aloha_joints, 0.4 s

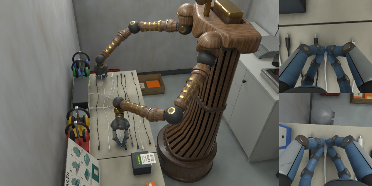R joints 37 81 -114 74 63 -84 -93, 784 -416 29, 3 -50 -87, -74 57 -35, 15, tips 0 -16 177, 16 0 177, 1 19 177, -18 -2 177. L joints 53 70 -105 95 47 -99 -90, 673 421 27, 2 50 -87, 74 58 35, 12, tips 0 15 177, 12 0 177, 2 -16 178, -16 3 178. Torso joints 415. Base. Camera 723 1539 1381, -12 -76 -63, -99 15 1
[0.928, 1.214, -1.830, 1.666, 0.812, -1.734, -1.568, 0.06, 0.000, 0.015, 0.177, 0.012, 0.000, 0.177, 0.002, -0.016, 0.178, -0.016, 0.003, 0.178, 0.652, 1.410, -1.983, 1.285, 1.099, -1.461, -1.615, 0.08, 0.000, -0.016, 0.177, 0.016, 0.000, 0.177, 0.001, 0.019, 0.177, -0.018, -0.002, 0.177, 0.415, 0.000, 0.000, 0.000]

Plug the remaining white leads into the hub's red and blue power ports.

[0.944, 1.273, -1.869, 1.763, 0.782, -1.651, -1.737, 0.05, 0.000, 0.016, 0.177, 0.012, 0.000, 0.176, 0.000, -0.013, 0.177, -0.014, 0.000, 0.177, 0.690, 1.461, -2.010, 1.421, 1.044, -1.392, -1.745, 0.07, 0.000, -0.016, 0.177, 0.015, 0.000, 0.176, 0.000, 0.018, 0.177, -0.016, 0.000, 0.177, 0.416, 0.000, 0.000, 0.000]
